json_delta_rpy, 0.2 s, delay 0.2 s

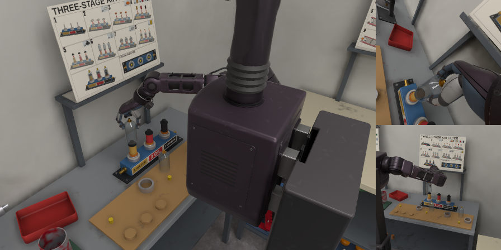R 553 -238 215, 0 0 -100, 86 51 0, 38, tips 13 12 104, 20 63 105, 5 63 105, -9 36 47, -18 35 42. Base. Camera -91 410 852, 42 -70 -58, -85 -53 2

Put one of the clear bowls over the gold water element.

{"arm": {"position": {"x": -0.3, "y": -0.6, "z": -21.7}, "grip": 0.29}}
